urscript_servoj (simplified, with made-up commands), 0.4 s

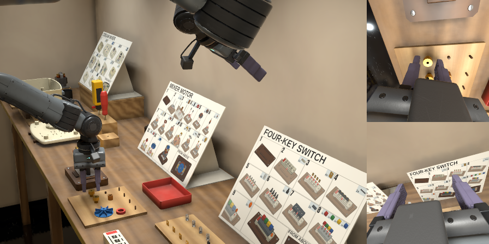R joints 28 62 -46 132 -56 -71 136, 471 -281 476, 74 -16 -65, -28 -95 -9, 94. L joints -11 0 -7 71 4 -61 64, 304 205 44, 0 1 -100, 87 -49 -1, 32. Torso joints 754. Base. Camera -417 -1061 720, 63 72 -31, 75 -66 0
right: servoj([0.4929, 1.0763, -0.8051, 2.3111, -0.9725, -1.2426, 2.3791])
right: rq_move(0)
left: servoj([-0.1838, -0.0056, -0.1255, 1.2371, 0.0685, -1.0591, 1.1197])
left: rq_move(169)
set_torso([0.754])
set_base([0.000, 0.000, 0.0000])

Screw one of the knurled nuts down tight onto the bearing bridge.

left: servoj([-0.1637, -0.0097, -0.1223, 1.1848, 0.0668, -1.0262, 1.1191])
set_base([0.000, 0.000, 0.0002])
